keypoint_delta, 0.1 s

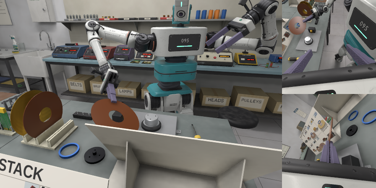R -123 309 608, 27 28 -92, -46 88 13, 2. L 359 109 811, -75 66 11, 4 -11 99, 128. Base. Camera 463, 0 41 91, 100 1 0

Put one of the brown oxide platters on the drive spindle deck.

R541527520497480496505474493 L500500500 B500500500
